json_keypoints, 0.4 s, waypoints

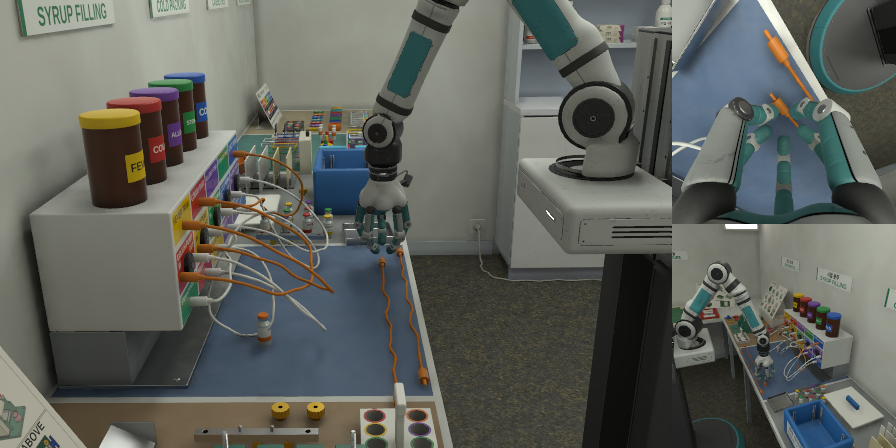R 426 -174 855, 0 -3 -100, 0 100 -3, 33, tips 0 -24 147, 24 -8 147, 15 20 147, -15 20 147, -23 -7 147. Base. Camera 496 1192 1375, 2 -94 -33, -100 -2 -2
{"arm": {"points": [426.7, -170.1, 975.4, 426.3, -200.6, 856.3, 426.5, -147.2, 854.6], "thumb": [0.0, -24.4, 146.7], "index": [23.5, -7.6, 146.8], "middle": [14.9, 20.1, 146.7], "ring": [-14.8, 20.0, 146.8], "little": [-22.8, -7.2, 146.5]}, "base": [0.0, 0.0, 0.000]}

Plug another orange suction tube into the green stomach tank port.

{"arm": {"points": [426.8, -177.0, 937.5, 426.9, -208.1, 818.5, 427.1, -154.4, 816.6], "index": [23.4, -7.3, 146.5], "middle": [14.4, 19.5, 146.9], "ring": [-14.3, 19.6, 147.1], "little": [-22.6, -6.9, 146.7]}, "base": [0.0, 0.3, 0.000]}
